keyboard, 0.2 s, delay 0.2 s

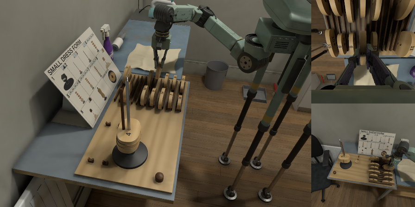R 46 614 1010, -2 100 -3, -98 -2 19, 14. Base. Camera 756, 3 65 76, 100 -4 0

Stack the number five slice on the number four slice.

> a6 r25 s33 i1 j7 x14
